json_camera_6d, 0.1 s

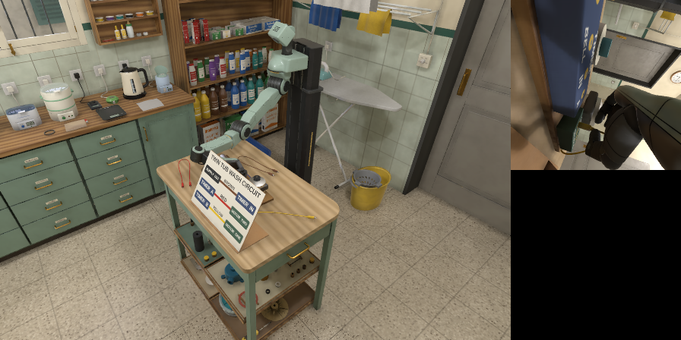R -76 59 1624, 50 75 -43, 86 -37 35, 5, tips 22 39 129, 24 73 130, 8 53 89, -13 49 80. Base. Camera 1077, -1 -81 -58
{"arm": {"position": [-0.076, 0.059, 1.624], "rotation": [-0.104, 0.544, 0.833, 0.862, -0.368, 0.348], "gripper": 0.005, "thumb": [0.022, 0.039, 0.129], "index": [0.024, 0.073, 0.130], "middle": [0.008, 0.053, 0.089], "ring": [-0.013, 0.049, 0.080]}, "base": [0.000, 0.000, 0.000]}

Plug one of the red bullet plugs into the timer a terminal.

{"arm": {"position": [-0.092, 0.035, 1.629], "rotation": [-0.078, 0.511, 0.856, 0.887, -0.357, 0.294], "gripper": 0.005, "thumb": [0.022, 0.039, 0.129], "index": [0.024, 0.073, 0.130], "middle": [0.008, 0.053, 0.090], "ring": [-0.013, 0.049, 0.079]}, "base": [0.000, 0.000, 0.000]}
